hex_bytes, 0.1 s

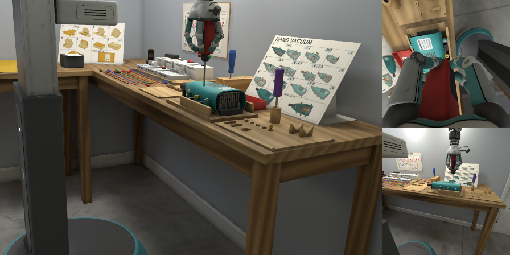R 44 100 1324, 1 100 0, -83 1 56, 38, tips 0 -29 145, 20 -7 145, 12 22 145, -19 19 145, -30 -12 146. Base. Camera 1179, 1 27 96, 100 -4 0

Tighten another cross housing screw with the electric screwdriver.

7938EB7E980B7F98C0DAF80080C7FA800800800800800800800800800800800800800800800
